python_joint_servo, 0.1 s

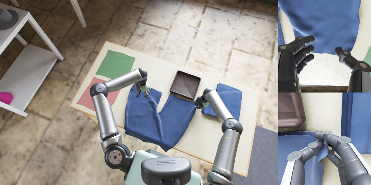R joints 89 9 -125 52 -57 21 -130, 662 -135 39, 0 5 -100, 0 -100 -5, 0, tips 0 -9 142, 23 -12 140, 0 6 148, -23 -7 142. L joints 101 45 -114 90 -72 8 41, 570 302 149, 1 -3 -100, 6 100 -3, 44, tips 0 32 145, 23 -29 147, 0 -30 147, -23 -30 146. Torso joints 821. Base. Camera 82 90 1443, 34 17 -93, 37 -93 -3
right.servo_j([1.546, 0.154, -2.189, 0.905, -0.999, 0.371, -2.267])
right.gripper.move(0.000)
right.move_thumb(0.000, -0.009, 0.142)
right.move_index(0.023, -0.012, 0.140)
right.move_middle(0.000, 0.006, 0.148)
right.move_ring(-0.023, -0.007, 0.142)
left.servo_j([1.765, 0.786, -1.992, 1.574, -1.260, 0.147, 0.723])
left.gripper.move(0.044)
left.move_thumb(0.000, 0.032, 0.145)
left.move_index(0.023, -0.029, 0.147)
left.move_middle(0.000, -0.030, 0.147)
left.move_ring(-0.023, -0.030, 0.146)
torso.move(0.821)
base.move(0.000, 0.000, 0.000)

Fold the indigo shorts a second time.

right.servo_j([1.548, 0.154, -2.189, 0.907, -1.000, 0.372, -2.267])
right.move_thumb(0.000, 0.006, 0.134)
right.move_middle(0.000, -0.012, 0.140)
right.move_ring(-0.023, -0.009, 0.140)
left.servo_j([1.809, 0.766, -2.016, 1.722, -1.255, 0.136, 0.862])
left.move_index(0.023, -0.030, 0.146)
left.move_middle(0.000, -0.031, 0.146)
torso.move(0.820)
